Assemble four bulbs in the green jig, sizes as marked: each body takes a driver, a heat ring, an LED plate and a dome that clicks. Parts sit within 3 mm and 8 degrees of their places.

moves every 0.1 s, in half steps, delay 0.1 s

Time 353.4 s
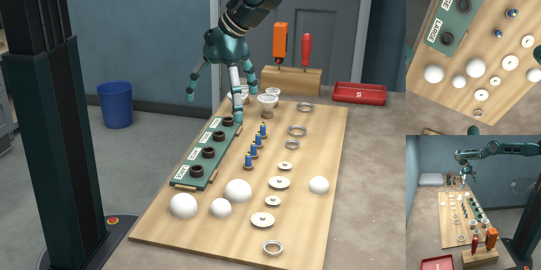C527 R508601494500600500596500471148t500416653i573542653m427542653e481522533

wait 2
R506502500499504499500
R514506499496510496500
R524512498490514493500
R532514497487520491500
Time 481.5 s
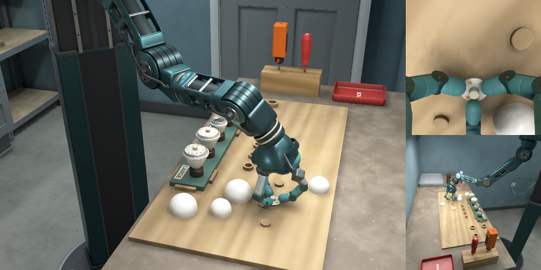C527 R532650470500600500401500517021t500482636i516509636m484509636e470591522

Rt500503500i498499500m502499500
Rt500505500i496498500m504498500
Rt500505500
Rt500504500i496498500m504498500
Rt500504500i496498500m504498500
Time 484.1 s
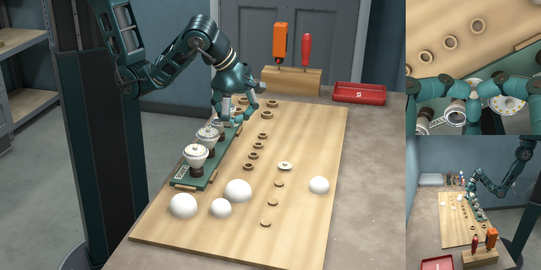C527 R511628522500600499403500477009t500488636i511507636m489506636e451609550

R473510570503478503500
R482514546504484501500
R491510522503490500500
hold
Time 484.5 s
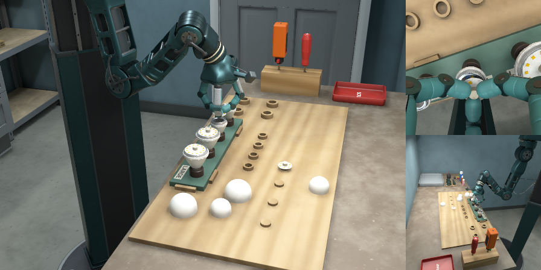C527 R504630538500600500408500460009t500488636i511507636m489506636e443612558

hold
R500500500
R500502500
R501512501
R501522501
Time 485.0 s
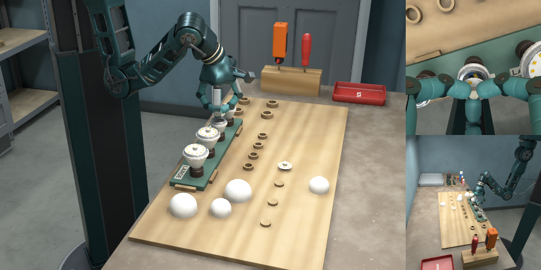C527 R504630538500600500409500459009t500488636i511507636m489506636e443612558

R500520500
R500514500i499499499
R501508499t500501500i499500500m501500500
Rt500499500i501500500m499500500
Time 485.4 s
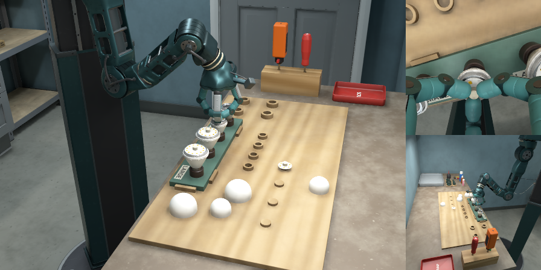C527 R505634538500600500409500459009t500488636i511507636m489506636e441612559

R500500500t500498500i501501500m499501500
Rt500497500i502501500m498501500
Rt500497500i502501500m497501500
Rt500496500i503502500m497502500
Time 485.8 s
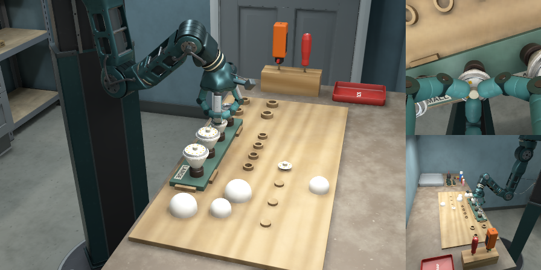C527 R505635538500600500409500459013t500486636i513508636m487507636e440612559

Rm497502500
Rt500497500
hold
hold
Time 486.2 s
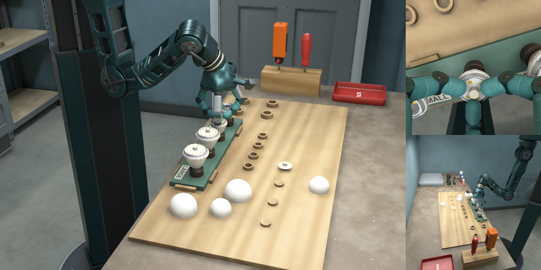C527 R505635538500600500409500459020t500481636i516509636m484509636e440612559

hold
R501482499500502500500
R510464493500504500500
R532464475500508500500
R551478457500514500500
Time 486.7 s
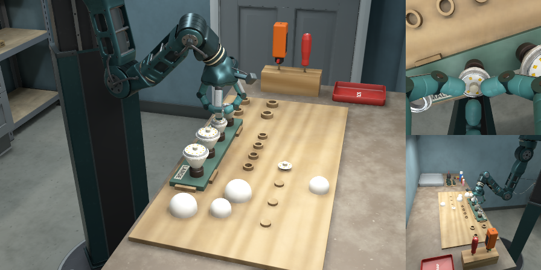C527 R508629536500600500408500462021t500481636i516509636m484509636e446611556

R567492442500516500500
R574504435500518500500
R575512433500518500500
R574520435499516499500
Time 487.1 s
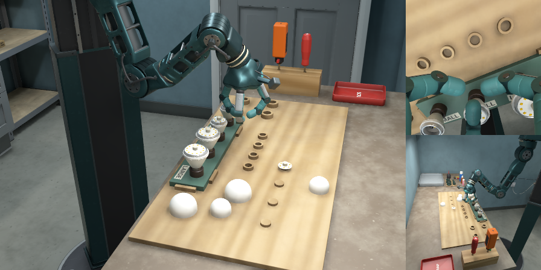C527 R521629525499600500404499473021t500481636i516509636m484509636e456608550

R574528438499516499500
R570536439499514499500
R563542444499512499500
R555548453497512497500
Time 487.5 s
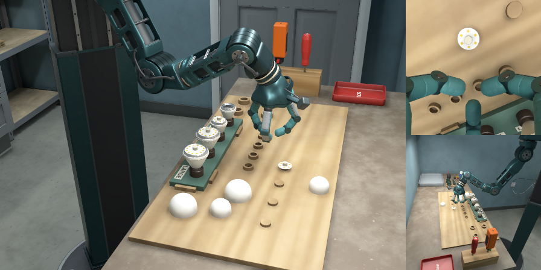C527 R538637510499600501401499484021t500481636i516509636m484509636e469601541

R537548469497510497500
R518540484
R507524493499502499500
hold
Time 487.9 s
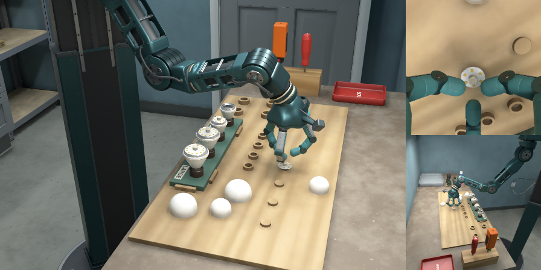C527 R544645505499600500401499489021t500481636i516509636m484509636e472598539

hold
hold
R500516503
R500528503
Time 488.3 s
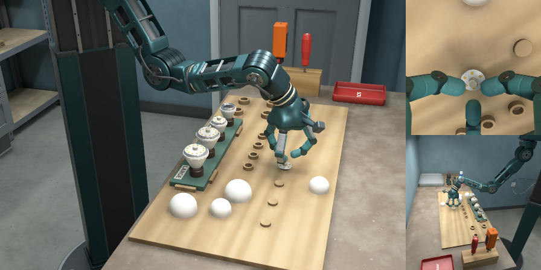C527 R544645505500600500401500489021t500481636i516509636m484509636e472599539

R499528501
R499520501
R499510501
R500504500
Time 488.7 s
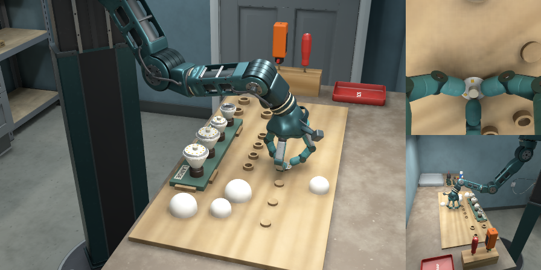C527 R543651506499600500401499489021t500481636i516509636m484509636e471599539

hold
Rt500505500i496498500m504498500
hold
Rm504498500
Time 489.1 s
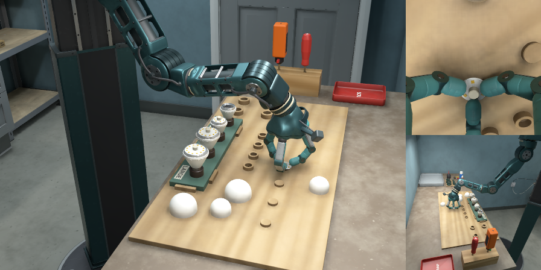C527 R543651506500600500401500489017t500484636i514508636m485508636e471599539

R500500500t500504500i496498500m504498500
Ri496498500m504498500
Rt500501500i500500501m504498500
Ri499499499m501499499
R500500500t500501499i498499498m502499498
R500498500
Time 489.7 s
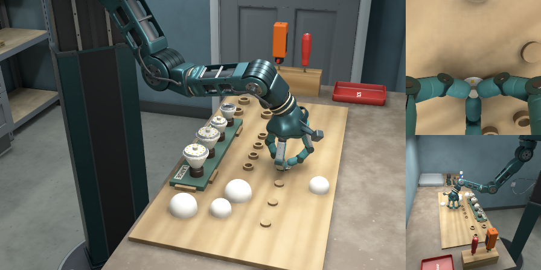C527 R543650506500600500401499489009t500487636i512507637m489506637e471599539

R497482503
R495458509
R484438529500496500500
R468432555500492500500
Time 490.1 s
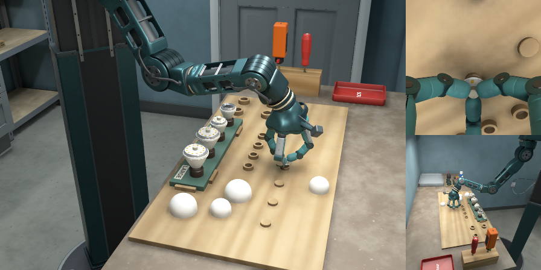C527 R543644507500600500401500489009t500487636i511507636m489506636e470600541

R456440574500488500500
R450452587501484501500
R446466594501482501500
R444476596501482501500
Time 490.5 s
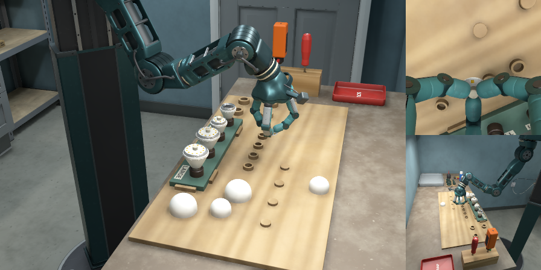C527 R534633521501600499402500481009t500487636i511507636m489506636e465604547

R444482596501480501500
R443488597502476504500
R444494596502474504500
R446500591501474501500
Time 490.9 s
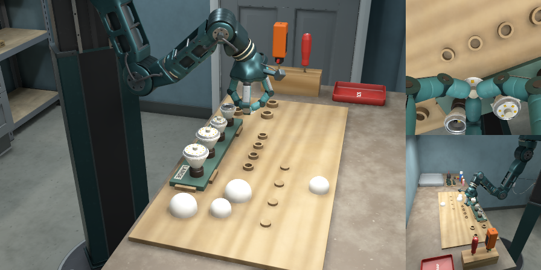C527 R521629544500600499407500464009t500487636i511507636m489506636e453610557

R454506577501478501500
R468512555501482501500
R482512535501488501500
hold
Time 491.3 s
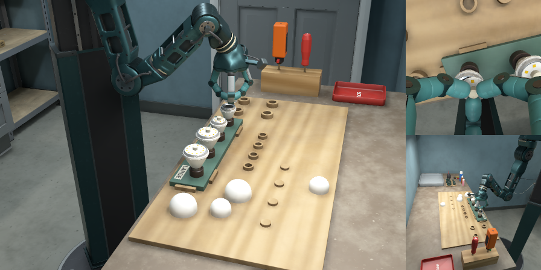C527 R513630558500600499413499451009t500487636i511507636m489506636e446611561

hold
hold
hold
R499512499
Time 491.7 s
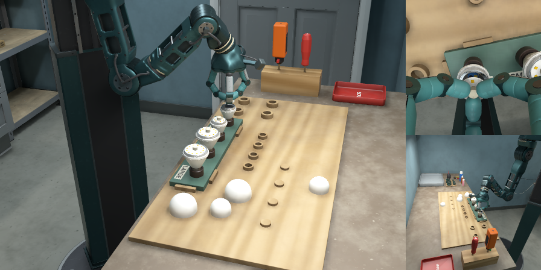C527 R512631559500600499414499449009t500487636i511507636m489506636e444612562

R499522499
R497522500
R500514500i499498499m501499499
Rt500500499i500499500m501500500
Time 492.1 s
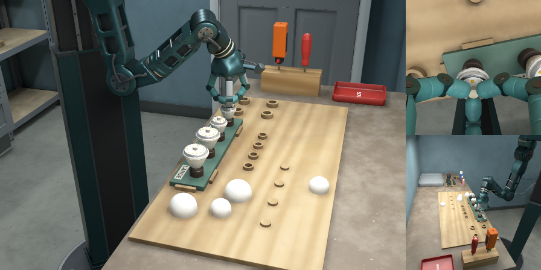C527 R511634559499600499414499449009t500487636i511507636m489506636e442612562

R500502500t500499500i501500500m499500500
Rt500498500i501501500m499501500
Rt500498500i502501500m498501500
Rt500497500i503502500m497502500
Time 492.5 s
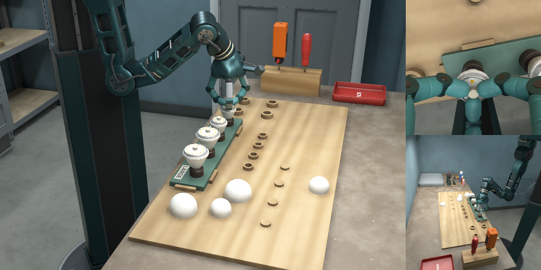C527 R511635559500600499414499449011t500486636i512507636m489507636e442612562

Rt500496500i504502500m496502500
hold
hold
Ri502501500
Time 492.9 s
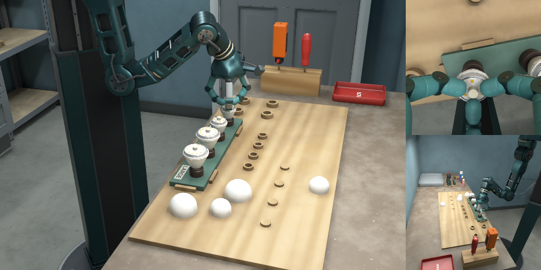C527 R511635559500600499414499449019t500482636i516509636m485509636e442612562

hold
Rt500499501
Ri500500501
Ri499500500m499501500
hold
R500498500
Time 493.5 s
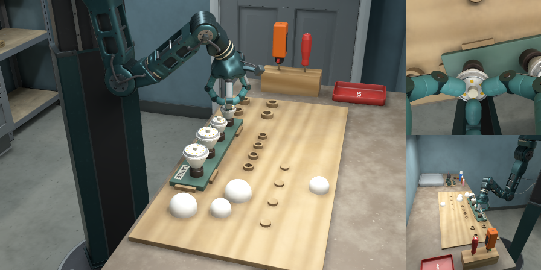C527 R511635559500600499414499449021t500481636i517510636m485509636e442612562

R500482500m501500500
R501464501m500500501
R500462500
R500472500
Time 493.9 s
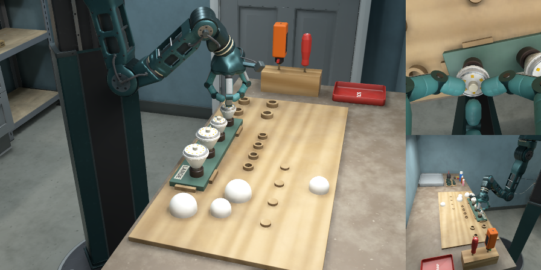C527 R512631559500600499414499449021t500481637i516509636m484509636e444612562

R500484500
hold
hold
hold
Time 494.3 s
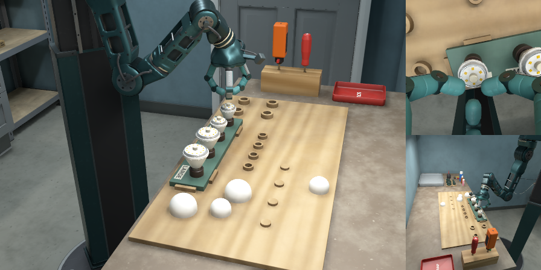C527 R511627560500600499414499449021t500481637i516509636m484509637e447611561

Rt500498502i502501503m498501502
Rt500485511i514508512m486508511
Rt500463518i534520519m465520518
Rt500447514i549528514m451528514
Rt500454504i543525504m457525504
Rt500470498
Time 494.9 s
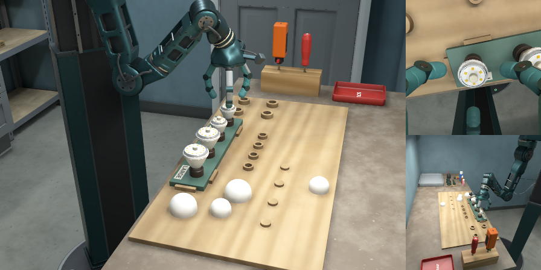C527 R511627560500600499414499449092t500446655i547527655m453527655e447611561

hold
Rt500495499
hold
R507494490500504500500t500511500i496498500m504497500
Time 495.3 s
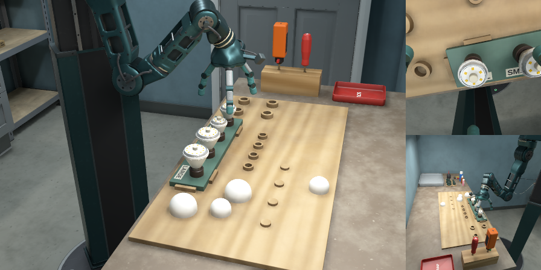C527 R511627560500600499414499449148t500416653i572542653m428542653e447611561

R516484474500512500500t500514500i491495500m509495500
R531480452500522500500i491495500m510494500
R544486429500532500500t500506499i491495499m509495499
R553492413500536500500t500504499i491495499m509495499
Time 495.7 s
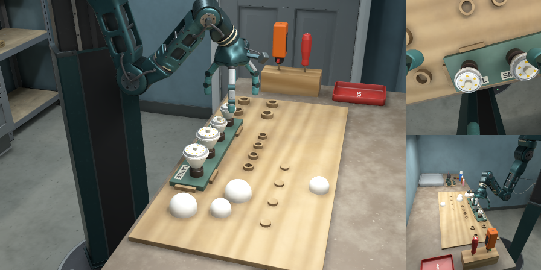C527 R516624552499600499408499460128t500430653i563537653m437536653e454609558

R559498407500536500500t500504500i491495500m510494500
R559500407499536499500t500505500i490494500m511494500
R558504404499534499500t500507500i490494500m511494500
R558506404499532499500t500508500i490494500m510494500
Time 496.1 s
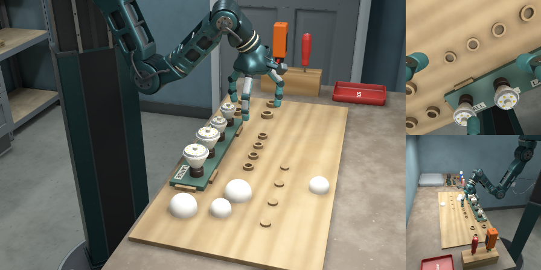C527 R527623535499600500401499483109t500434652i554531653m448530652e462606552

R559508407499530499500t500508500i490494500m511494500
R559510407499530499500t500508500i490494500m511494500
R558514404497528497500t500508500i490494500m510494500
R558518404497526497500t500508500i490494500m504498500
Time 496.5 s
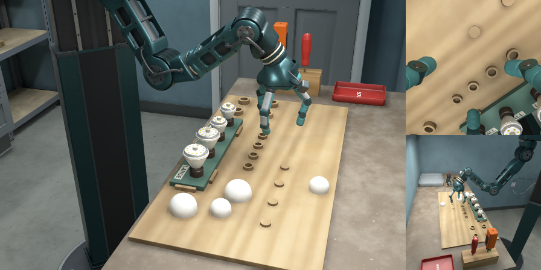C527 R540625514499600501400499507083t500444652i542524653m460523652e472599542

R559520407499524499500t500510500i496497500m504498500
R557524411499524499500t500512500i496498500m503498500
R553530416497522497500t500508500i499499500m501500500
R544536432497518497500t500506499i489494497m510494498
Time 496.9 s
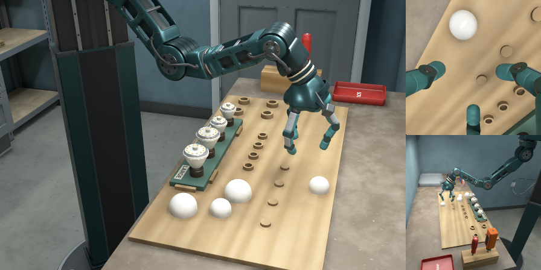C527 R554630492499600501404499527063t500458652i533519653m467519652e485585530

R529538454497512497500t500502500i499499500m501499500
R516530474497508497500t500504499i495497499m505497499
Rt500502501i504502501m497502501
R503504500499500499500
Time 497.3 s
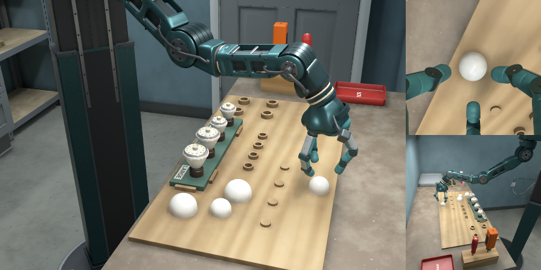C527 R559637483499600500406499535054t500462652i529517652m471517652e488579526

R500502503
hold
hold
R499516499
